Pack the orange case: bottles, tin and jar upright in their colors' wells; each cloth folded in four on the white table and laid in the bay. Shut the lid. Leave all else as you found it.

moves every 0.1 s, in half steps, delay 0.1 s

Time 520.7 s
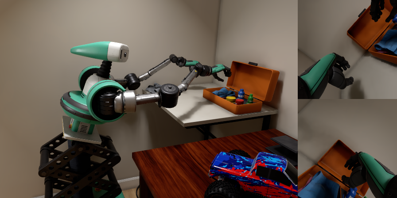C517 R618583636566570527562429533026t515526624i521567625m504567625r488568621l472570609e528587543 L592590689551584519415552497031t515476624i521431625m504430625r487431622l473428609e473602672

R500500500
hold
R495496492498500501500
R487494480497498502500
R479492464495494503500
R472490454492492505500
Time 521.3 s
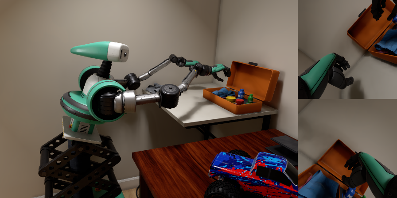C517 R616582634565571527563430534026t515526624i521567625m504567625r488568621l472570609e530587537 L592590689551584519415552497031t515476624i521431625m504430625r487431622l473428609e473602672

R465486439487490506500e511490421
R458484432486488507500e507486412
R460484435488490508500
R467488445490492507500
R476490463493494504500
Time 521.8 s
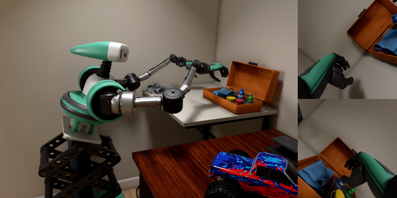C517 R607579617559577524562437547026t515526624i521567625m504567625r488568621l472570609e531585518 L592590688551584519415552497031t515476624i521431625m504430625r487431622l473428609e473602672

R486494478495496503500
R493496490
hold
hold
hold
R500500500 L500502500
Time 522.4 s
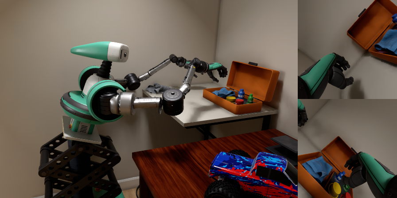C517 R604579613557579523562440550026t515526624i521567625m504567625r488568621l472570609e531585514 L592590688551584519415552497031t515476624i521431625m504430625r487431622l473428609e473602672

R500502500e497492499 Le498496497
Re493486497 L500502500e494488494
R500500500e491480497 Le490480492
Re489480498 L499502498e489476490
Re486476497 Le487472487
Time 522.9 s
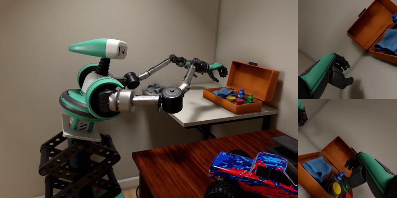C517 R604579613557579523562440550026t515526624i521567625m504567625r488568621l472570609e530582514 L592590689551584519415552497031t515476624i521431625m504430625r487431622l473428609e472600671

Re483472497 Le486466485
Re483470497 Le486464485
R499502498e484470498 Le487464484
Re484472498 Le487462484
Re484470501 L499502498e489460483
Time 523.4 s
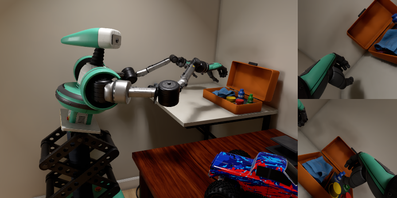C517 R604579613557579523562440550026t515526624i521567625m504567625r488568621l472570609e525573513 L592590689551584519415552497031t515476624i521431625m504430625r487431622l473428609e468588667

R499500498e486472500 L499500498e492464484
Re488478500 L499498498e493468486
Re489484502 Le495474489
R500498500 L500498500
Re496490501 L500498500e499488496
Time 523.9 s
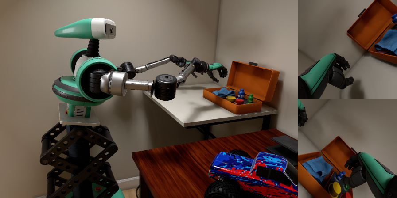C517 R604579613557579524562440550026t515526624i521567625m504567625r488568621l472570609e522568514 L592590688551584519415552497031t515476624i521431625m504430625r487431622l473428609e466581664

hold
R500494500499498498500
L497500499
R500494500500500500500
hold
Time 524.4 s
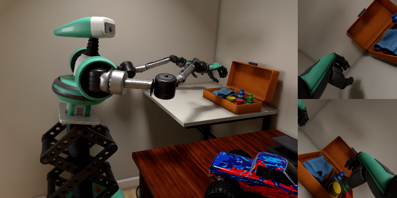C517 R604579613557579523562440551026t515526624i521567625m504567625r488568621l472570609e522567514 L592590688550584519415552497031t515476624i521431625m504430625r487431622l473428609e466580663

R497496499t500503500i500498500m500498500r500497500l500498500
R491498501497496499500t500502500i500499500m500499500 L498494501
R485500503494492502500t500499500i499500500r500500501l500499500 L498492501
R478500503491488501500t500499500i499500500r500499500l500499500 L498492501
R468502506487484502500t501504500i500498500m500499500 L498490501
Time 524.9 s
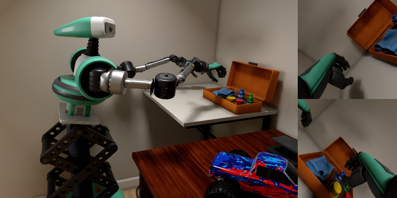C517 R601579613556580523559442556025t515526624i521566625m504566625r488566622l472568609e522566512 L592590689551584519415552497031t515476624i521431625m504430625r487431622l473428609e466579663

R459506510483478504500t500502500i500498500r500499500 L498488501501500497500
R451506513481474503500t500502500 L499486503
R446508516481472503500t500499500 L499486503
R445510519479472504500t500501500i500499500 L498484501
R444510520479472504500t500506499i500497499m500499500 L498486501501500497500
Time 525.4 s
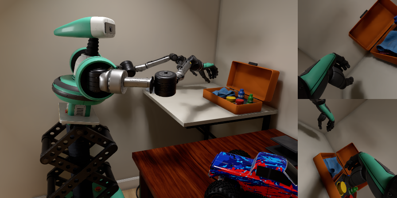C517 R589581616549584521547454575021t515529624i521564625m504565625r488565622l472568609e522563510 L592587689551584519415553497031t515476624i521431625m504430625r487431622l473428609e466579663

R443512523480472506500t501509498i500496499m500498499 L498486504
R442514524482470505500t500498500i500501500m500500501e501482509 L498488504
R440514525482470505500t500495501m500501500 L498486504502500499500
R438514526483470504500 L498486504
R433520529484470505500 L498486504501500497500
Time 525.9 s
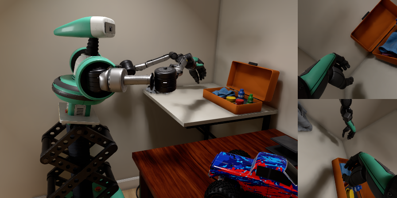C517 R572586623541590517522472593020t515530624i521564625m504565625r488565622l472568609e522559511 L591583690553583520416554498031t515476624i521431625m504430625r487431622l473428609e466578664

R431522533484470505500 L499486503
R430524536484470505500 L499488503
R433524539484470505500 L498488504502500499500
R436526542484470505500 L498488504
R440526547484468505500e498500549 L498486504501500497500
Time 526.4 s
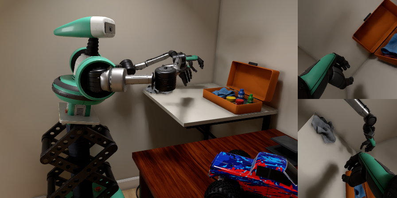C517 R553593633532594514496486599021t515529624i521564625m504565625r488565622l472568609e522560520 L591580691554582521417555498031t515476624i521431625m504430625r487431622l473428609e466577665

R445528551486470504500 L499486503
R451528553491476504500 L498486504
R453530557495480503500 L499484503
R457532562497482502500 L499486503501500497500
R460534562497484502500 L498488501
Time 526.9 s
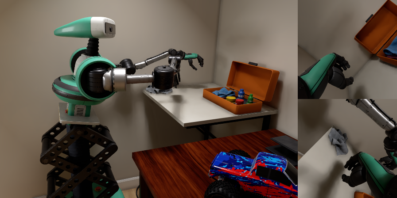C517 R539601647526596513474494596021t515529624i521564625m504565625r488565622l472568609e520563536 L591576692555581520418557498031t515476624i521431625m504430625r487431622l473428609e466576665

R468530554498488501500 L497490502
R475524543500490500500e485506543 L499492503
R485514529500492500500 L500494500502500499500
R492506517 L499494498
R495504508
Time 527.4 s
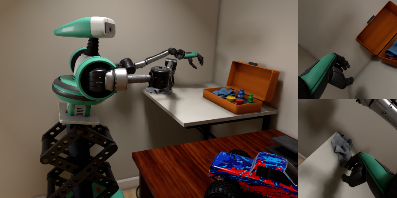C517 R534607657524596514466495594021t515529624i521564625m504565625r488565622l472568609e516565546 L591575692556580521418558499031t515476624i521431625m504430625r487431622l473428609e466575665

hold
hold
R498502504500498500500r500499500l500499500
R495504508500496500500t500502500
R493508514498494501500t500507499i500498500m500499500
